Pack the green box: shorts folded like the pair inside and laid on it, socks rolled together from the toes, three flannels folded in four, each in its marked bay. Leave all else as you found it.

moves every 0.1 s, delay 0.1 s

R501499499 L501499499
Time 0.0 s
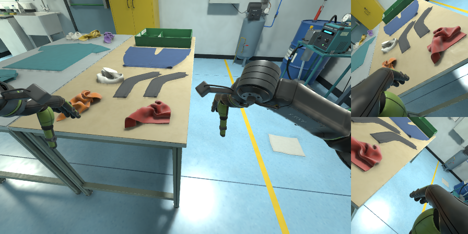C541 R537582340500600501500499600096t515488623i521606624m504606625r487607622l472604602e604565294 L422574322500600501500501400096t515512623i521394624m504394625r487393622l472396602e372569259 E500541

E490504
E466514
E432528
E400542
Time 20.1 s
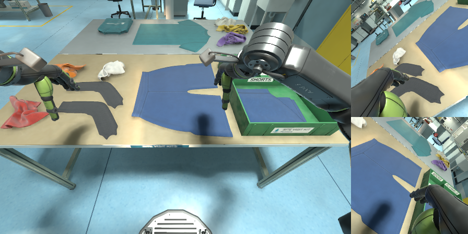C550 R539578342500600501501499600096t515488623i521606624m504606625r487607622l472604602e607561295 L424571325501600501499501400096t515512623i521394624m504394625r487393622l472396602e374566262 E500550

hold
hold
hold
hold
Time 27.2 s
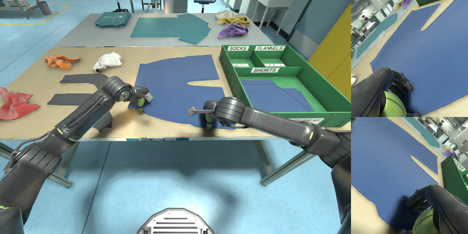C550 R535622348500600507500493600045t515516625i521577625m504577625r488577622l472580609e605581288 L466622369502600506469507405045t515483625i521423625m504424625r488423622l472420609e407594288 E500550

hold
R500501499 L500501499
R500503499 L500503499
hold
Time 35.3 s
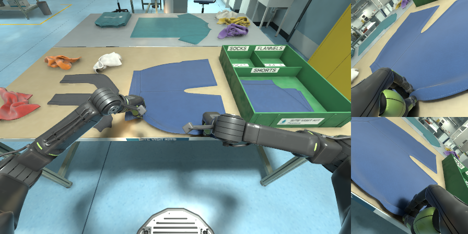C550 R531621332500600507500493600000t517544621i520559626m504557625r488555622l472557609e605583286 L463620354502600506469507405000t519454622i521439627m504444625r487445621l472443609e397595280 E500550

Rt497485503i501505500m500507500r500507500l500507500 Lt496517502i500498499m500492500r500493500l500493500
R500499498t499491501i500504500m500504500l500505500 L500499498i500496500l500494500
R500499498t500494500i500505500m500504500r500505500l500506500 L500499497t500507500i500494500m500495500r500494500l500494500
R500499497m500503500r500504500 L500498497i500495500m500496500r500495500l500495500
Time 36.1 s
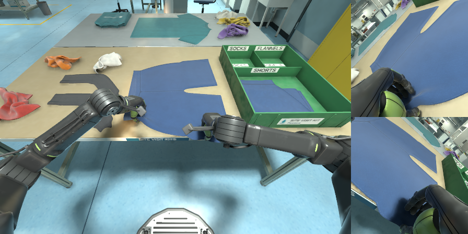C550 R531621331500600507500493600027t515526624i521568625m504568625r488568622l473570609e606583286 L463620352502600506469507405028t515475624i521432625m504432625r487431621l472429609e397595279 E500550

Rt500495500i500505500m500505500r500505500l500505500 L500498497t500505500i500496500m500496500r500496500l500495500
R500497498r500504500 L500497497t500505500i500496500m500496500r500496500l500495500
R500484498t500495500i500505500m500505500r500505500l500505500e498498503 L500485498t500504500i500496500m500496500r500496500l500496500
R500470500 L500471500
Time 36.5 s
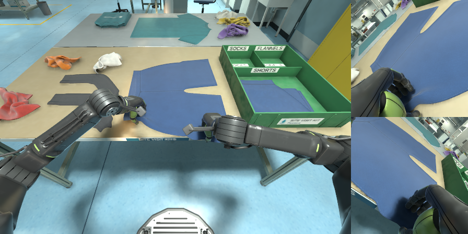C550 R531619330500600507500493600039t514520624i521574626m504574625r488575622l472576609e606583286 L463619351502600506469506405041t515481624i521425625m504425625r487425621l472422609e396595279 E500550

R501469512 L497471506500498500500
R503476527 L493479512500497500500
R504481534 L491484516500496500500
R504482535 L490484517500495500500
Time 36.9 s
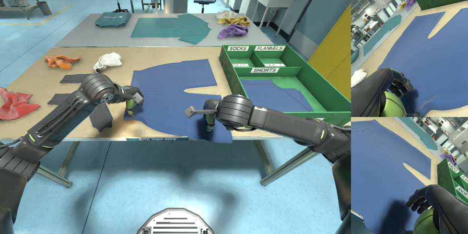C550 R532608338500600507500493600044t514517624i521577626m504577625r488577622l472579609e605578290 L460608355502600507472507404044t515483624i521423625m504424625r487423621l472421609e397591283 E500550

R504482534 L491484516500495500500
R505481534 L491485515500495500500
R505481535 L491485515501495500500
R504482533 L491485515501496500500
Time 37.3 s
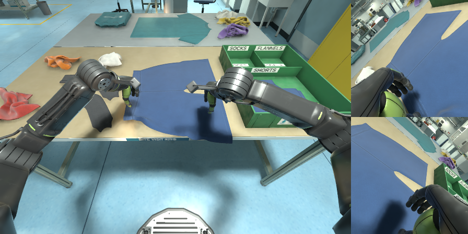C550 R534600353500600507500493600044t514517624i521577626m504577625r488577622l472579609e602573294 L457602362502600506479506402044t515483624i521423625m504424625r487423621l472421609e399587287 E500550

R502488521 L494490509
L498495503500499500500
hold
R501499498
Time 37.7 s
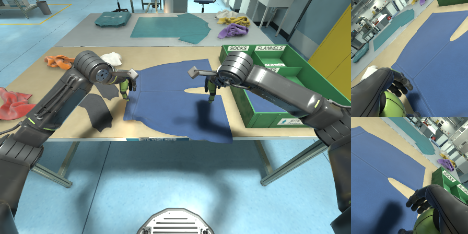C550 R534597360500600506500494600044t514517624i521577626m504577625r488577622l472579609e600570296 L454599366502600507482507402044t515483624i521423625m504424625r487423621l472421609e400585289 E500550

hold
hold
R500499500
hold
hold
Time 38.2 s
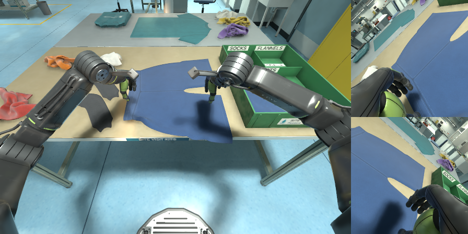C550 R534597361500600507500493600044t514517624i521577626m504577625r488577622l472579609e600570297 L454599366501600507482507402044t515483624i521423625m504424625r487423621l472421609e400585289 E500550

R500499499
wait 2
B502500500
B508500501
B518500503
B529500505
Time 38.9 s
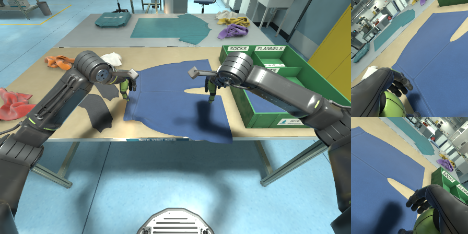C550 R534596361500600507500493600044t514517624i521577626m504577625r488577622l472579609e600570298 L454599366501600507482507402044t515483624i521423625m504424625r487423621l472421609e400585290 E500550

B538500506
B545499507
B550499509
B554500509
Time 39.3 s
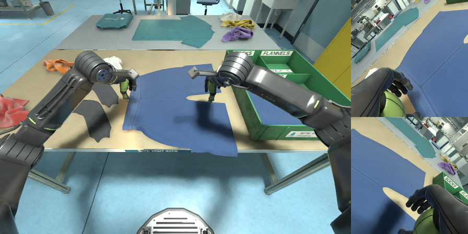C550 R534597361500600507500493600044t514517624i521577626m504577625r488577622l472579609e600570297 L455599366501600507482507402044t515483624i521423625m504424625r487423621l472421609e400585290 E500550

B556500509
B555499509
B553499509
B549500508
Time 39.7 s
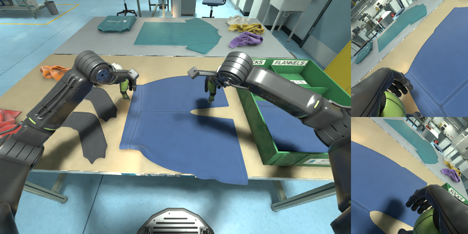C550 R534597361500600507500493600044t514517624i521577626m504577625r488577622l472579609e600570300 L455599366501600507482507402044t515483624i521423625m504424625r487423621l472421609e400585292 E500550

R501498498 B543500507
B535500506
B526500504
B516500503
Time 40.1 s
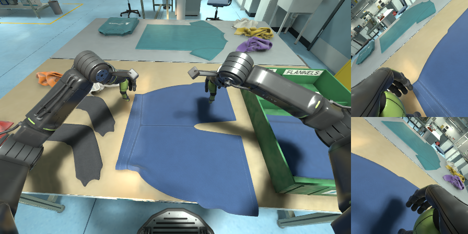C550 R535597360500600507500493600044t514517624i521577626m504577625r488577622l472579609e600569295 L454599365501600506483507402044t515483624i521423625m504424625r487423621l472421609e400585288 E500550

hold
hold
hold
hold
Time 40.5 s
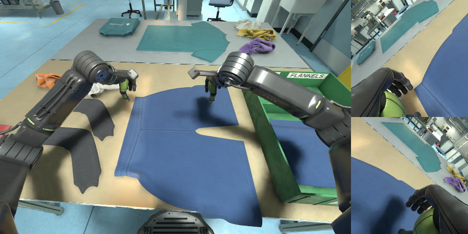C550 R535597360500600507500493600044t514517624i521577626m504577625r488577622l472579609e600569296 L454599365501600507482507402044t515483624i521423625m504424625r487423621l472421609e400585289 E500550

hold
L500500501
hold
hold
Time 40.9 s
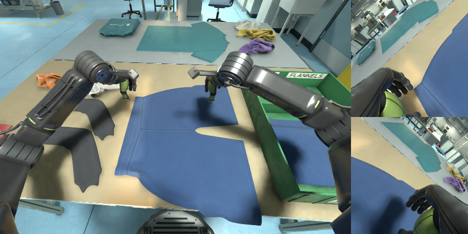C550 R535597361500600507500493600044t514517624i521577626m504577625r488577622l472579609e600570297 L455599366501600507482507402044t515483624i521423625m504424625r487423621l472421609e400585289 E500550

hold
hold
R500500499 L500500499
R500505499e499506500 L500505499e501506501
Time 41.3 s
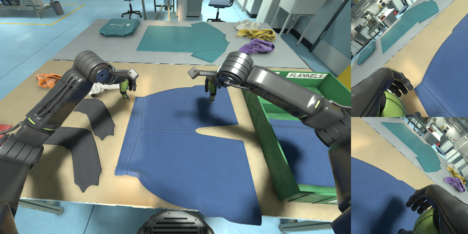C550 R535597361500600507500493600044t514517624i521577626m504577625r488577622l472579609e600570297 L454599366501600507482507402044t515483624i521423625m504424625r487423621l472421609e400585289 E500550

R500513499e499515500 L500513499e501514501
R500520499e500520500 L501520499e501520501
R500520499e500521500 L501520499e501521501
R501515499e500518501 L500515499e501518501
